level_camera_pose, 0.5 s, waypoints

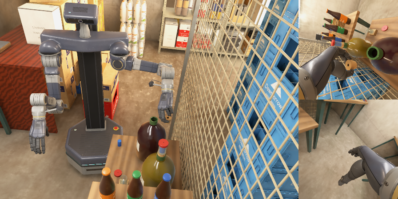R -481 931 767, 0 100 0, 14 0 -99, 96, tips 15 -12 123, 21 106 124, 4 106 125, -13 107 122, -28 104 102. L 163 763 839, 39 90 -20, 46 0 89, 30, tips 15 -23 124, 24 -68 125, 7 -68 125, -10 -43 56, -22 -42 51. Base. Camera 1111, 5 61 79, 100 -9 0
R380733442500600500514500401096t500500500i500500500m500500500r500500500l500500500 L541691460539590480546500589030t500500500i500500500m500500500r500500500l500500500 B500500500

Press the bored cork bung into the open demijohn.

L527688468539590480546500589016t503477493i498512497m499510496
